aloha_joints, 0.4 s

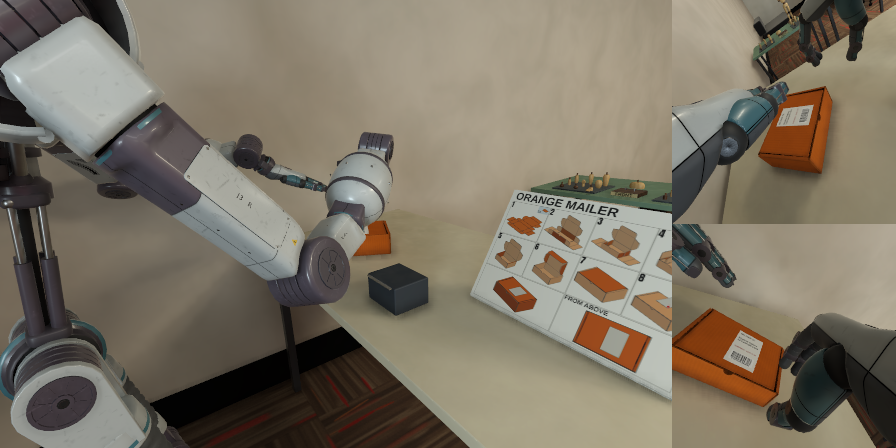R joints 40 8 -21 88 -148 71 165, 782 -7 201, 15 10 -98, 76 62 19, 56, tips 21 20 153, 30 96 154, 6 96 154. L joints 42 52 -48 117 32 -65 44, 637 202 203, 11 -3 -99, -98 19 -11, 35, tips 72 -128 92, 38 -177 120, 6 -190 126. Torso joints 571. Base. Camera -40 -718 481, 64 71 -29, 72 -69 -9
[0.731, 0.909, -0.840, 2.044, 0.562, -1.142, 0.771, 0.30, 0.072, -0.128, 0.092, 0.038, -0.177, 0.120, 0.006, -0.190, 0.126, 0.699, 0.148, -0.371, 1.544, -2.581, 1.234, 2.883, 0.47, 0.021, 0.020, 0.153, 0.030, 0.096, 0.154, 0.006, 0.096, 0.154, 0.571, 0.000, 0.000, 0.000]

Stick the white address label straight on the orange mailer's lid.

[0.727, 0.907, -0.842, 2.040, 0.562, -1.139, 0.769, 0.30, 0.073, -0.127, 0.092, 0.037, -0.177, 0.119, 0.006, -0.190, 0.126, 0.689, 0.153, -0.367, 1.547, -2.562, 1.228, 2.870, 0.75, 0.021, 0.002, 0.153, 0.030, 0.114, 0.154, 0.006, 0.114, 0.154, 0.571, 0.000, 0.000, 0.000]
